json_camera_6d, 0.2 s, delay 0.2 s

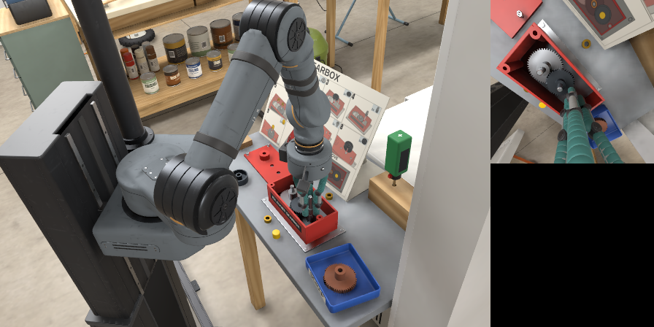R 164 114 1080, 11 76 64, 88 -38 29, 15. Base. Camera 1722, -11 -76 -64
{"arm": {"position": [0.164, 0.114, 1.080], "rotation": [-0.462, -0.528, 0.713, 0.880, -0.375, 0.292], "gripper": 0.015}, "base": [0.000, 0.000, 0.000]}

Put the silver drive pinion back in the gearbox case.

{"arm": {"position": [0.164, 0.114, 1.081], "rotation": [-0.470, -0.525, 0.709, 0.875, -0.382, 0.297], "gripper": 0.032}, "base": [0.000, 0.000, 0.000]}
